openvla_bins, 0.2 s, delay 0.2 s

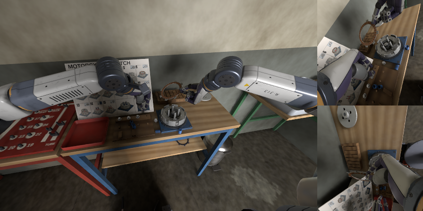R 115 -71 533, -74 -17 65, 38 70 61, 0, tips 15 40 124, 17 53 126, 6 45 63, -10 43 56, -22 41 51. L -64 7 497, 1 76 65, -53 56 -64, 2, tips 15 -34 125, 16 -59 126, 7 -44 74, -10 -40 66, -22 -39 60. Base. Camera 1307, 0 -76 -65

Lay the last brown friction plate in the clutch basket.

132 155 128 124 109 148 0 128 128 128 128 128 128 128 128 128 128 128 128 128 128 128 128 128 128 128 128 128 5 128 128 128 128 128 128 128 128 128 128 128 128 128 128 128 128 128 128
